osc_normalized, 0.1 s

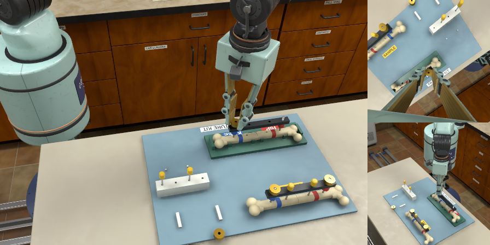R 595 -437 118, 0 0 -100, -72 69 0, 23. Base. Camera 330 -1070 775, 13 69 -71, 98 -18 1

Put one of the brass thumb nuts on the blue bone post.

[0.000, 0.000, 0.000, 0.000, 0.000, 0.000, 0.84, 0.000, 0.000, 0.000]
